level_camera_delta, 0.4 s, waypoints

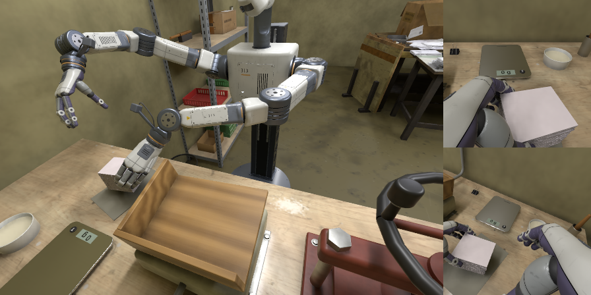R -442 274 570, 32 94 -13, -38 0 -93, 96, tips 15 -12 123, 21 106 124, 4 106 125, -13 107 122, -28 104 102. L -337 433 464, -63 76 17, 27 0 96, 72, tips 15 -5 124, 20 -92 126, 3 -92 125, -13 -92 121, -28 -88 109. Base. Camera 519, -5 61 79, 100 8 0

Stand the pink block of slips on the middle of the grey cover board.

R500500500500500500500t500500500i500500500m500500500r500500500l500501500 L499526500502500505485t502466495i500519500m501510499r500506500 B500500500
